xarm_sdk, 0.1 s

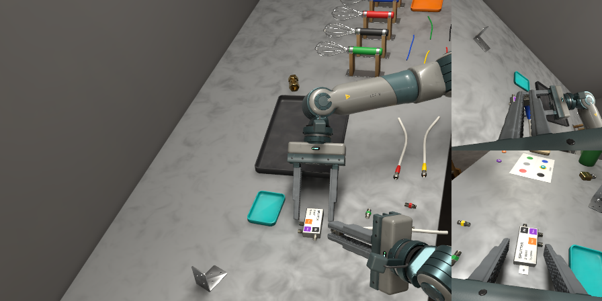R 682 216 19, -18 72 -68, 97 24 0, 66. L 575 358 156, 83 -41 -37, 11 -52 84, 11. Camera 306 1067 1011, 43 -64 -64, -88 -45 -15
right.set_servo_cartesian([682.3, 216.0, 19.0, 179.7, -47.4, 104.3])
right.set_gripper_position(441)
left.set_servo_cartesian([575.5, 358.1, 155.8, 113.6, -22.9, 53.8])
left.set_gripper_position(70)

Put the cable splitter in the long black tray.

right.set_servo_cartesian([682.3, 215.7, 20.1, 179.6, -47.4, 104.3])
left.set_servo_cartesian([575.5, 358.3, 155.6, 113.6, -23.0, 53.9])
left.set_gripper_position(0)
